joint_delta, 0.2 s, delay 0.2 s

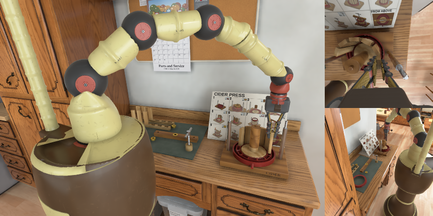R joints 42 56 22 52 1 50 -50, 602 -503 174, 0 1 -100, 14 -99 -1, 11. Torso joints 415. Base. Camera -343 -541 699, 76 52 -39, 53 -84 -9

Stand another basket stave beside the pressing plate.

R499503499497500502501496 B500500500
